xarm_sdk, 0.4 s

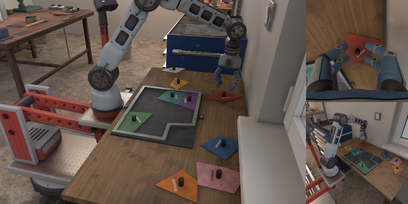R 898 68 856, -1 0 -100, 97 -24 -1, 41, tips 18 -28 147, 18 28 147, -18 27 146, -18 -28 146. Base. Camera 838 -994 1352, -23 83 -50, 97 26 0
arm.set_servo_cartesian([898.3, 67.5, 856.0, -179.5, 0.2, 76.1])
arm.set_gripper_position(275)
arm.move_thumb(18.4, -28.4, 146.9)
arm.move_index(18.4, 28.4, 146.7)
arm.move_middle(-18.4, 27.4, 146.4)
arm.move_ring(-18.4, -27.7, 146.4)
base.move(0.0, 0.0, 0.0)

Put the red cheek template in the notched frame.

arm.set_servo_cartesian([899.9, 67.4, 847.7, -179.7, 0.1, 76.1])
arm.set_gripper_position(252)
arm.move_thumb(18.4, -25.4, 146.9)
arm.move_index(18.4, 26.4, 146.7)
arm.move_middle(-18.4, 27.2, 146.3)
arm.move_ring(-18.4, -26.7, 146.4)
base.move(0.0, 0.2, 0.0)
